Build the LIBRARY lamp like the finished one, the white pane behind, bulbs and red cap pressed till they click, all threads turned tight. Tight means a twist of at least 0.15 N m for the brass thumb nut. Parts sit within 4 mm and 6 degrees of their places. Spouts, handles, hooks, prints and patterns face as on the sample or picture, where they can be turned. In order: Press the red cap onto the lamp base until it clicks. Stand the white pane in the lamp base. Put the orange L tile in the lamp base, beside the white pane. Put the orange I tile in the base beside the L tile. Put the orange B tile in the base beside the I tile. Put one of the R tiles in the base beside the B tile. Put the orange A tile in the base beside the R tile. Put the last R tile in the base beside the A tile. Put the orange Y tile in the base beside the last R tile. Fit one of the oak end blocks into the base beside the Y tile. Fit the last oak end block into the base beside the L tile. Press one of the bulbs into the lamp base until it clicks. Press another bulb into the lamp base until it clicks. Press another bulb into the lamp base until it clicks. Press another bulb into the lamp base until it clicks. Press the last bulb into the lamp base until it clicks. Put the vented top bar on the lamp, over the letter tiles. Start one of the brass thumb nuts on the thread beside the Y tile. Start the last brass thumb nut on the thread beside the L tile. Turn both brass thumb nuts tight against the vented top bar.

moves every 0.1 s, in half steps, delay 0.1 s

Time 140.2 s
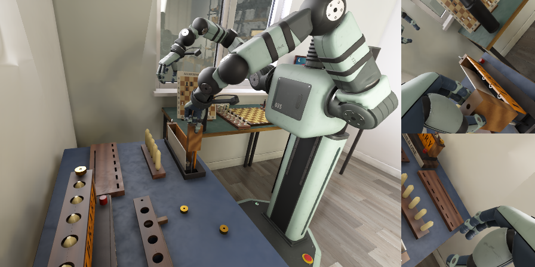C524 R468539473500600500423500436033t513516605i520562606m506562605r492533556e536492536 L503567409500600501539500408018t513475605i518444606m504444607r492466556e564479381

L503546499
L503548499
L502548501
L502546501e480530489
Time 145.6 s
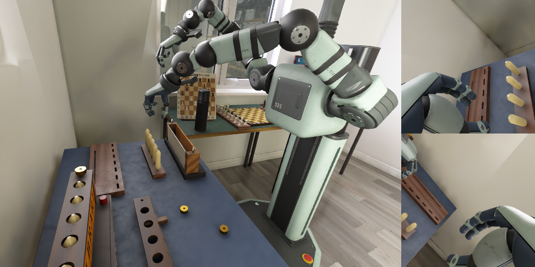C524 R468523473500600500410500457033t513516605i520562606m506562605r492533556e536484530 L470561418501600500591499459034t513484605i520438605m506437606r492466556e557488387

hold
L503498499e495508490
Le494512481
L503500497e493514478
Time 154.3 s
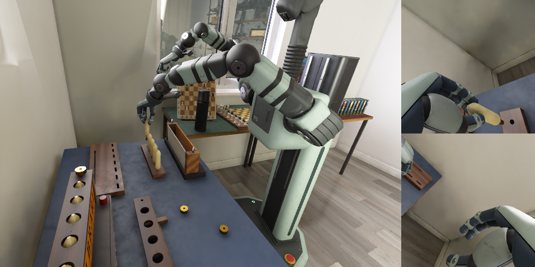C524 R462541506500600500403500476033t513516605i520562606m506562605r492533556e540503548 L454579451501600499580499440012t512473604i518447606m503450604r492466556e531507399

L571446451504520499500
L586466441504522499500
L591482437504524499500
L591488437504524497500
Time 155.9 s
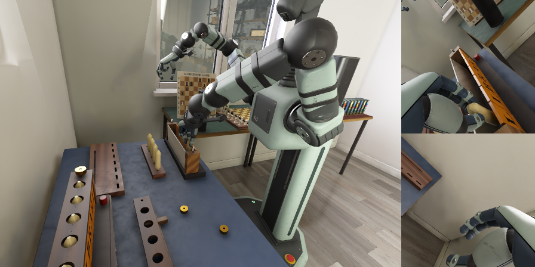C524 R462541506500600500403500476033t513516605i520562606m506562605r492533556e540503548 L499584418507600506545502411012t512473604i518447606m503450604r492466556e552495358

hold
L502502500
L502506500
L502508500
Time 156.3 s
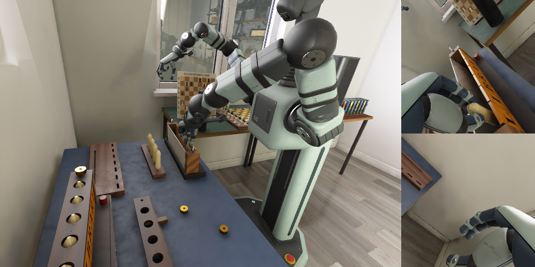C524 R462541506500600500403500476033t513516605i520562606m506562605r492533556e540503548 L499585419507600506546502411012t512473604i518447606m503450604r492466556e552495359

L502510498
L502512498
L502512498
hold
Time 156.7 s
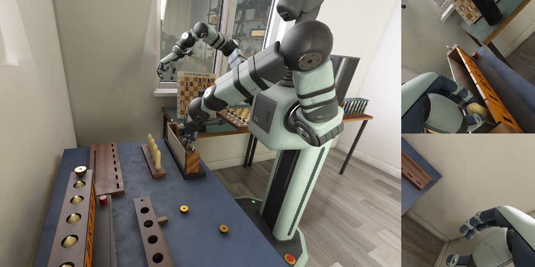C524 R462541506500600500403500476033t513516605i520562606m506562605r492533556e540503548 L499587419507600506546502411012t512473604i518447606m503450604r492466556e551496359

hold
hold
L502506498t501490497i502507497m502502499r500500499
L502512496t502480493i501513496m501507497r500500497
L502516496t504472488i499516494m501511495
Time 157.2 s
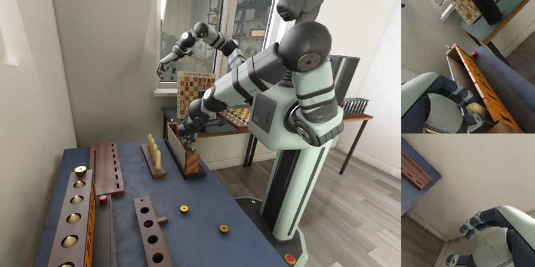C524 R462541506500600500403500476033t513516605i520562606m506562605r492533556e540503548 L499588419507600507546503411012t512472604i518447606m504450604r492466556e550497359

L505520495
L505524495t503474488m500512494r500500498
L505528493m499511495r500500498
L505528493r500500498
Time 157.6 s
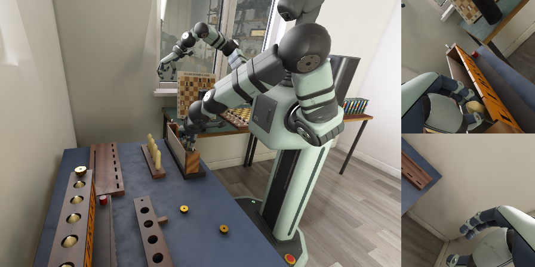C524 R463541506500600500403500476033t513516605i520562606m506562605r492533556e540503548 L499589419506600507545504411010t513471604i520448606m506449604r492466553e549498358

hold
Lr500500498
hold
Lt503477489i498515494r500500498
L504516497t503479491i498514495m500509496r500499498
L504506499t502481493i498513496m500508497
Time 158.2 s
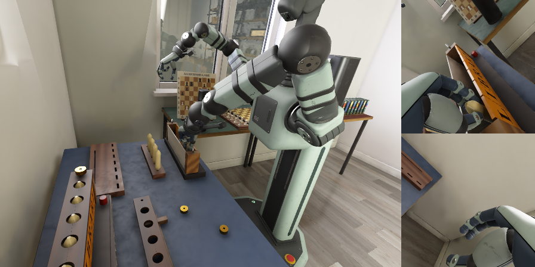C524 R463541506500600500403500476033t513516605i520562606m506562605r492533556e540503548 L499589418506600508545504411009t513470603i520447606m504449604r492466549e549498358

L504498502t502483494i497512496
L504492502t502484494m501507497r500499499
L504492502t502484494i497511496
Lt502484494r500499499
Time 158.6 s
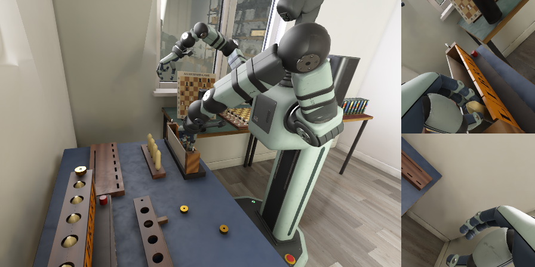C524 R462542506500600500403500476033t513516605i520562606m506562605r492533556e540503548 L499589418507600506546502411010t513471604i521447606m504449605r492465548e550497359

Lt502484494i498510497m500506497
hold
Lt501488496i499507498m500505498
Lt500496499i499503499m500502499
Lt500501500i499500500m501500500
Li500499500m500499500
Lt501500500
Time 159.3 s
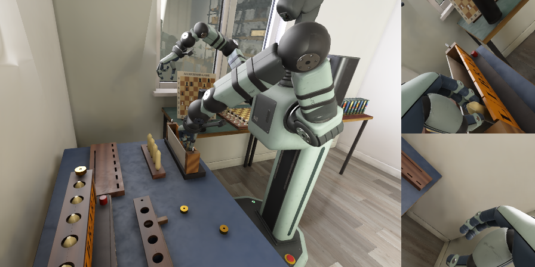C524 R462541506500600500403500476033t513516605i520562606m506562605r492533556e540503548 L499589418507600506546502411012t512472604i520447606m505449605r492464547e550497359

Lt501500500i500499500m500499500
Lt501502500i500497500m500497500
Lt501507499i500494499m500493499r500501503
Lt500509499m500492499r500501504
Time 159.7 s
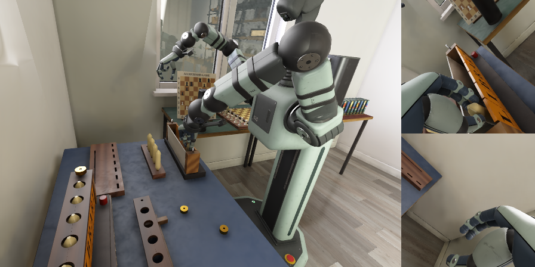C524 R462541506500600500403500476033t513516605i520562606m506562605r492533556e540503548 L499588419507600506546502411016t512474605i520445606m505446605r492464547e550497359

Lt500506500m500495500r500501504
Lr500501505
Lm500500501r500501504
L502498498r500501503
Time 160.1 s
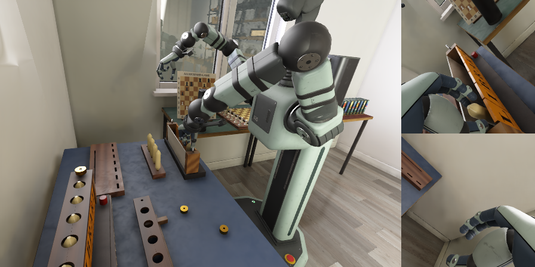C524 R462541506500600500403500476033t513516605i520562606m506562605r492533556e540503548 L499588419507600506546502411029t513482604i520440605m505439605r492465551e550497359

L502486498r500500502
L500472500r500500501
L489460505500498500500
L474454513498492502500
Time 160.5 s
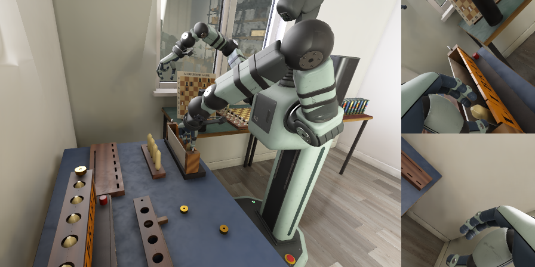C524 R462541506500600500403500476033t513516605i520562606m506562605r492533556e540503548 L499586419508600506546502411030t513482604i520440605m505439606r492466555e552496359

L448464528498484504500
L426480543498476504500
L413494547496470503500
L411498547494468503500
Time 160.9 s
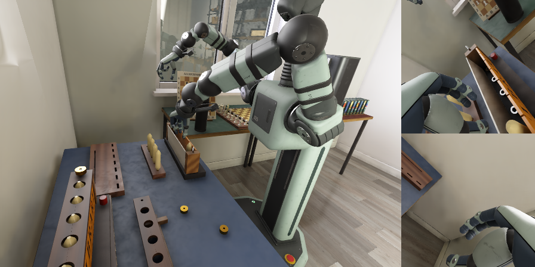C524 R462541506500600500403500476033t513516605i520562606m506562605r492533556e540503548 L488578424505600505555501417030t513482604i520440605m505439606r492466555e549494366

L413500547494466503500
L415504546495468505500
L420510542495472505500
L431516537496478503500
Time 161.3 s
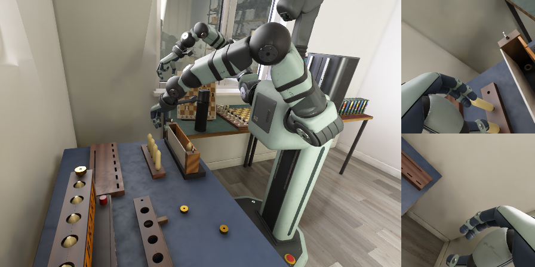C524 R462541506500600500403500476033t513516605i520562606m506562605r492533556e540503548 L469579435502600501574499432030t513482604i520440605m505439606r492466555e539498382

L457522525498486502500
L481526508
L496516499500498502500
L502504498
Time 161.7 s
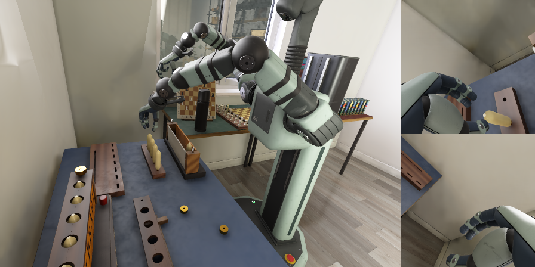C524 R462542506500600500403500476033t513516605i520562606m506562605r492533556e540503548 L458584441501600499581498441030t513482604i520440605m505439606r492466555e533504391

hold
hold
L502510498
L502522496
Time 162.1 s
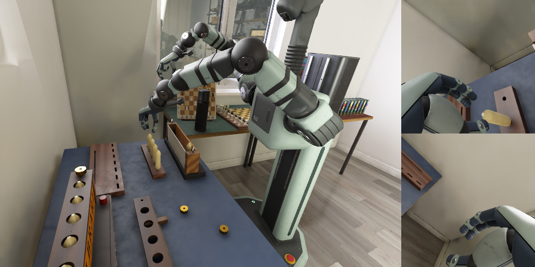C524 R462541506500600500403500476033t513516605i520562606m506562605r492533556e540503548 L458585441501600499581499441030t513482604i520440605m505439606r492466555e532505391

L502530498
L502528498
L502522498
L502518498
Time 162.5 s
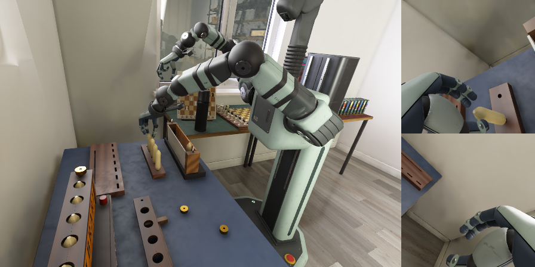C524 R462541506500600500403500476033t513516605i520562606m506562605r492533556e540503548 L458590440501600499581499441030t513482604i520440605m505439606r492466555e531507392

hold
hold
hold
hold
hold
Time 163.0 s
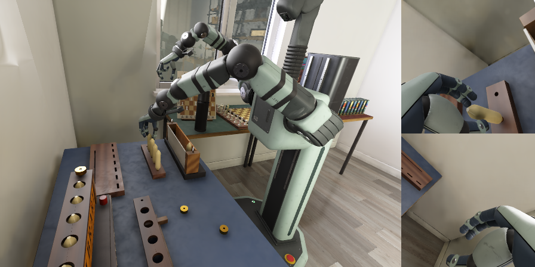C524 R462541506500600500403500476033t513516605i520562606m506562605r492533556e540503548 L458593440501600499581499441030t513482604i520440605m505439606r492466555e530508392

Lt500493501i498503501m498504501
hold
Lt501492500i498503500
Lt501494499i499503500m500505499
Li499503500m500505499
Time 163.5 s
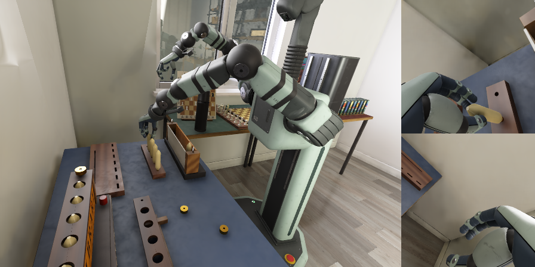C524 R462541506500600500403500476033t513516605i520562606m506562605r492533556e540503548 L458593440501600499581499441019t513474605i518443606m503443606r492466555e530508392

Li500503500m500505499
Lt500499500i500504500m500504499
Lt500497500m500505499
Lt500495499i500503500m500505499
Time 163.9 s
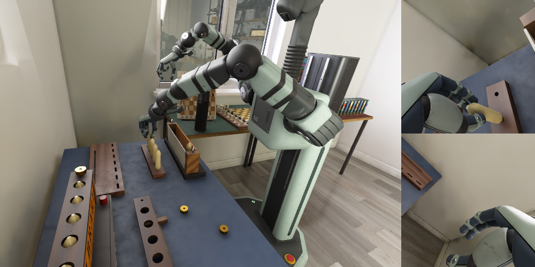C524 R462541506500600500403500476033t513516605i520562606m506562605r492533556e540503548 L458593440501600499581499441014t513473605i518446606m503448606r492466555e530508392

Lt500493499i500504500
Lt500492499m501505499
Lt500491498m501505498
L502498498t499491498
L502490498
L502478498
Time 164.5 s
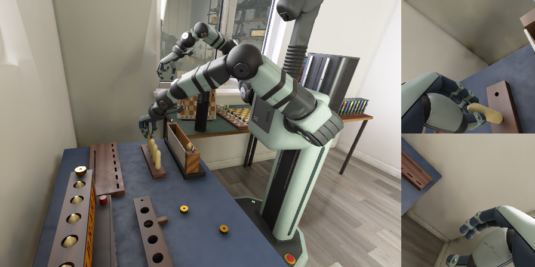C524 R462541506500600500403500476033t513516605i520562606m506562605r492533556e540503548 L458593440501600499581499441012t514472605i518447607m504450606r492466555e530508392

L502472500
L502474500
L502484498
hold
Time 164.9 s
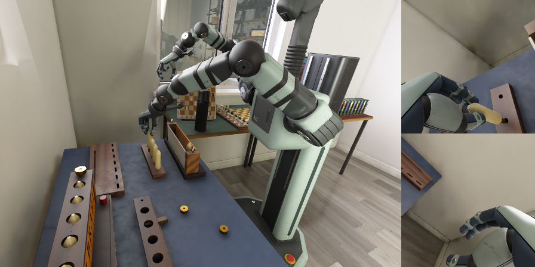C524 R462541506500600500403500476033t513516605i520562606m506562605r492533556e540503548 L458588441501600499581499441012t513472605i518447607m504450606r492466555e531506392

hold
hold
L506478499500502500500e501498490
L510458497502508500500e510486485
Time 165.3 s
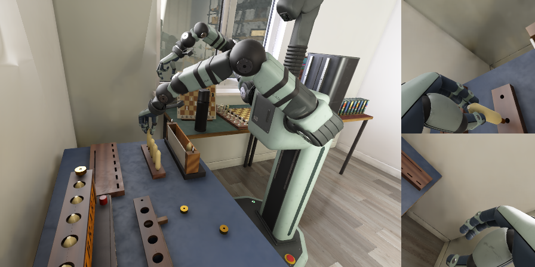C524 R462541506500600500403500476033t513516605i520562606m506562605r492533556e540503548 L458587440501600499581499441012t513472605i518447607m504450606r492466555e532506391

L530438490502514500500e525466475
L554430485502522500500
L577434478504528499500
L592450472504530499500
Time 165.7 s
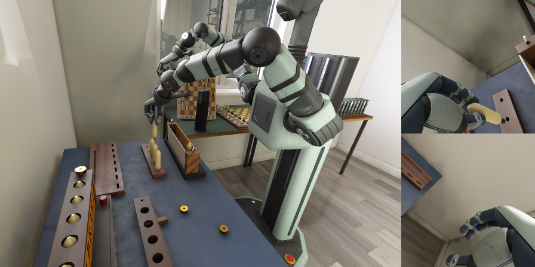C524 R462541506500600500403500476033t513516605i520562606m506562605r492533556e540503548 L466574438501600501573500431012t513472605i518447607m504450606r492466555e537499385

L599460470504532499500
L599470470504532499500
L592502474504530497500
L577538478502526496500
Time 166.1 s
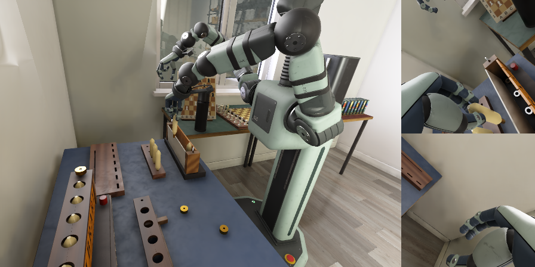C524 R462541506500600500403500476033t513516605i520562606m506562605r492533556e540503548 L487566432502600503555502416012t513472605i518447607m504450606r492466555e550490372

L546566486500518498500
L517576494500508498500
L502562498
L500542498
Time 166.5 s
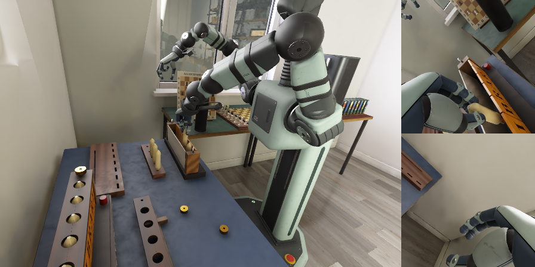C524 R462542506500600500403500476033t513516605i520562606m506562605r492533556e540503548 L495580430504600504545502411012t513472605i518447607m504450606r492466555e550492367

L502520498
hold
hold
hold
L502500500
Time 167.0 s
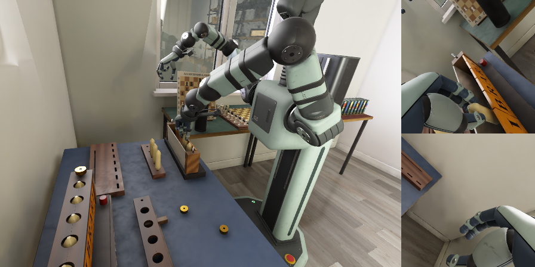C524 R462541506500600500403500476033t513516605i520562606m506562605r492533556e540503548 L495584430504600504545502411012t513472605i518447607m504450606r492466555e547495367

L502504500
L502508498
L502512498
L502512498
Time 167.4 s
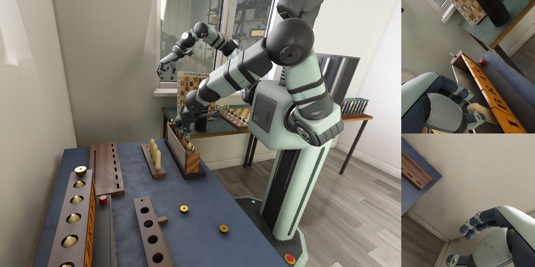C524 R462541506500600500403500476033t513516605i520562606m506562605r492533556e540503548 L495585430504600504546502411012t513472605i518447607m504450606r492466555e546495367

L502512498
hold
hold
hold
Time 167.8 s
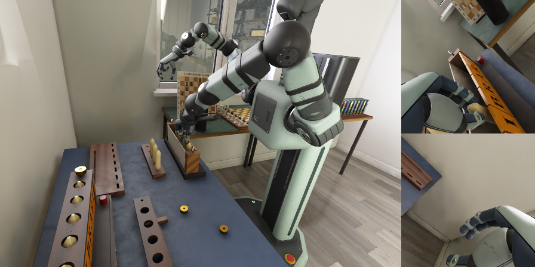C524 R462541506500600500403500476033t513516605i520562606m506562605r492533556e540503548 L495588430504600504546502411012t513472605i518447607m504450606r492466555e545496368

L502504498t500487496i501510497m501505498r500500499
L502512496t502476491i500515495m501510495r500500498
L502516496t503468485i498519492m500514492
L505520495r500500498
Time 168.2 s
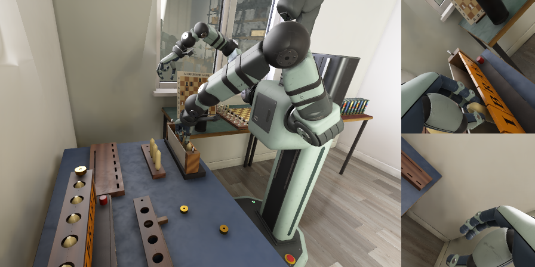C524 R463541506500600500403500476033t513516605i520562606m506562605r492533556e540503548 L495588430504600505545503411010t513471605i521449606m505450605r492466554e544497367

L505524493i496517493r500500498
L505528493t504471486m502513494r500500498
Lt503472486r500500498
hold
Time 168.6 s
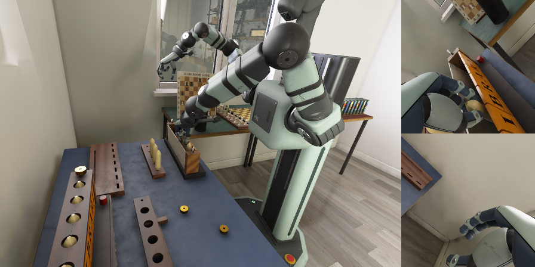C524 R463541506500600500403500476033t513516605i520562606m506562605r492533556e540503548 L494589429503600505545504411007t514468604i522446606m503451604r492466552e544497367

Lr500500498
hold
Lt501474488i495519493m500512494r500499498
L508516497t501477490i495518494m500510495r500499498
L506506499t500479491i495517495m500509496
L506498501t500480492i496516495r500499499
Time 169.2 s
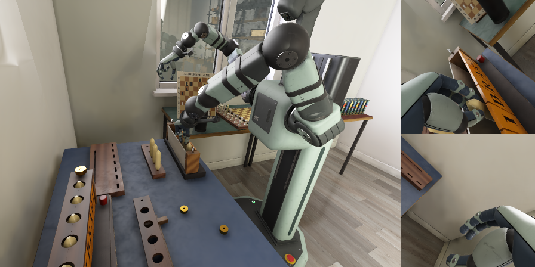C524 R463541506500600500403500476033t513516605i520562606m506562605r492533556e540503548 L494589429502600505546504411007t515468604i522446607m505451605r492465549e544497367

L506490503t500481493m500509496r500499499
Lt500482493i496516495
L504492502i496515495m501509496
Lt501482493m501508496
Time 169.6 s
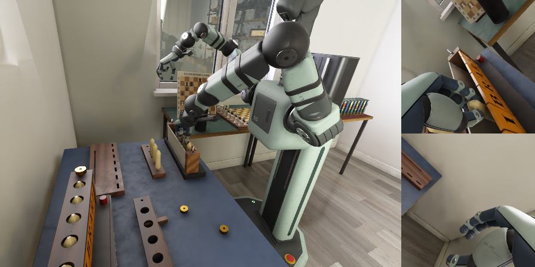C524 R462542506500600500403500476033t513516605i520562606m506562605r492533556e540503548 L494588429504600504546502411008t514469605i522446607m504451605r492464547e545497368

hold
Lt500487495i497511497m500506497
Lt500495499i499504499m500502499
Lt500501500i500499500m500499500
hold
Li500499500m500499500
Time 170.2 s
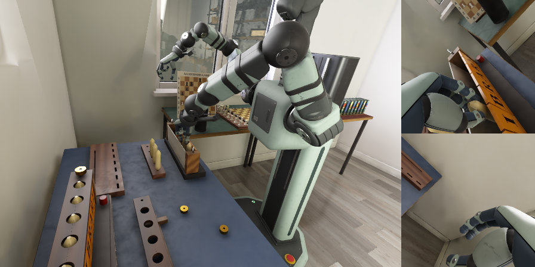C524 R462541506500600500403500476033t513516605i520562606m506562605r492533556e540503548 L494588429504600504546502411011t514471605i522445607m504450606r492464547e545496368

Lt500500499i499499500m500499500
Lt500502499i500497499m500497499
Lt500506499i499496499m500494499r500501502
Lt499510499i499495499m501490499r500501504
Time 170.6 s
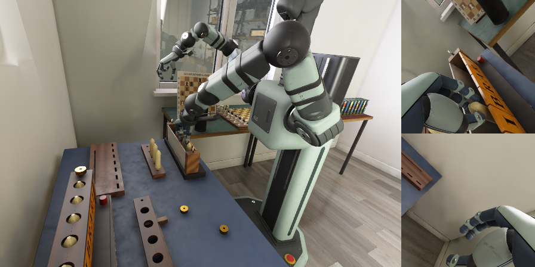C524 R462541506500600500403500476033t513516605i520562606m506562605r492533556e540503548 L495588430504600504546502411015t514473605i522443607m504448606r492464547e545496368

Lt499509500m501492500r500501504
Lt499505500i499499499m501497500r500501505
Lt499501500r500501504
L502498498r500501504
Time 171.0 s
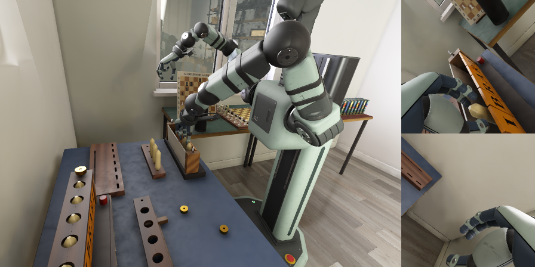C524 R462541506500600500403500476033t513516605i520562606m506562605r492533556e540503548 L495588430504600504545502411030t513482604i521439606m505439605r492465551e545496368

L502488498r500500502
L502474498
L494460499500496500500
L480452499500492502500
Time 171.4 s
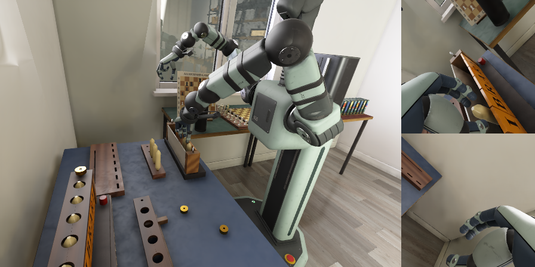C524 R462541506500600500403500476033t513516605i520562606m506562605r492533556e540503548 L495585430504600504546502411030t513482604i520440605m505439605r492466555e546495368

L450464500498478502500
L421482500496466501500e476510527
L407496500496460501500
L407504498496458503500
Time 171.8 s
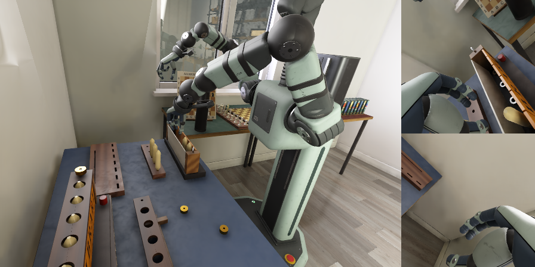C524 R463541506500600500403500476033t513516605i520562606m506562605r492533556e540503548 L487578430503600503556501417030t513482604i520440605m505439605r492466555e546494371

L417510499496462503500
L430518499496468501500
L456526498498480502500
L484526498498492502500
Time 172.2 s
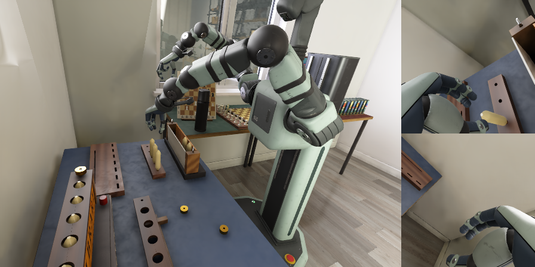C524 R462541506500600500403500476033t513516605i520562606m506562605r492533556e540503548 L465581430501600500579499438030t513482604i520440605m505439605r492466555e538499380

L498516498
hold
hold
hold
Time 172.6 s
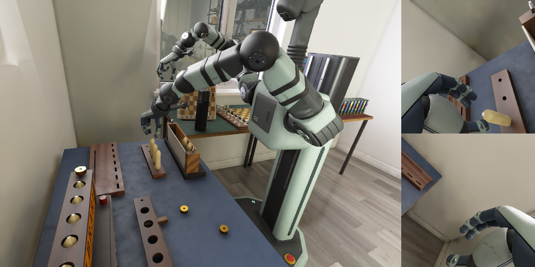C524 R462541506500600500403500476033t513516605i520562606m506562605r492533556e540503548 L463585430501600499581499441030t513482604i520440605m505439605r492466555e536501382

L502510498
L502522498502498500500
L502528498
L502528498
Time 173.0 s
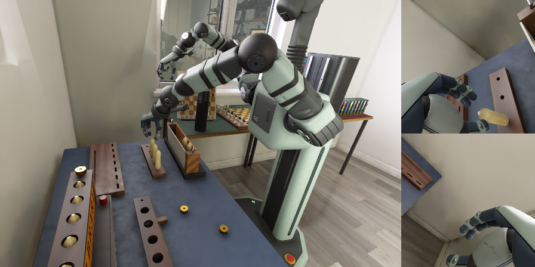C524 R462541506500600500403500476033t513516605i520562606m506562605r492533556e540503548 L463587430501600499581499441030t513482604i520440605m505439605r492466555e535502382

L502522500
L502516500
L502508498
L502502498
